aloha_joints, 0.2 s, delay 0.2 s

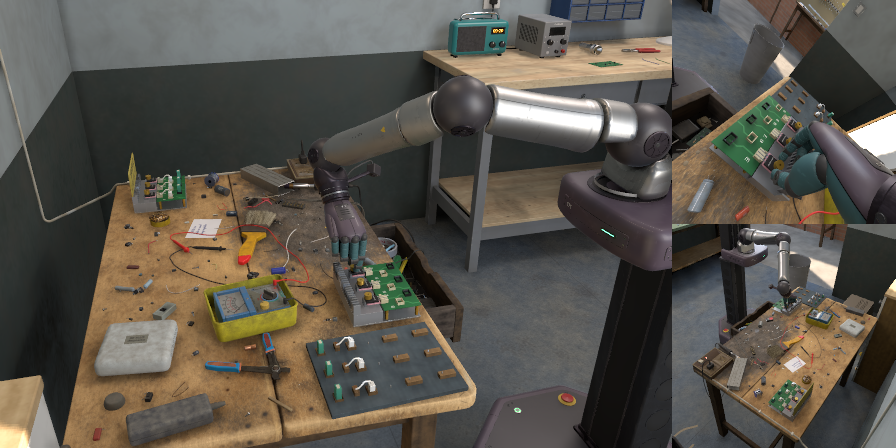R joints 6 78 -49 61 -106 -96 25, 555 -175 61, 0 0 -100, -12 99 0, 6, tips 17 33 125, 16 63 126, 7 45 70, -10 42 62, -22 41 56. Torso joints 692. Base. Camera 860 867 714, -22 -86 -46, -97 25 -1
[0.101, 1.361, -0.857, 1.072, -1.858, -1.671, 0.443, 0.06, 0.017, 0.033, 0.125, 0.016, 0.063, 0.126, 0.007, 0.045, 0.070, -0.010, 0.042, 0.062, -0.022, 0.041, 0.056, 0.692, 0.000, 0.000, 0.000]

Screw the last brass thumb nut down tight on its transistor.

[0.101, 1.361, -0.857, 1.072, -1.858, -1.671, 0.444, 0.01, 0.003, 0.037, 0.125, 0.028, 0.059, 0.126, 0.007, 0.045, 0.069, -0.010, 0.042, 0.062, -0.021, 0.041, 0.055, 0.692, 0.000, 0.000, 0.000]
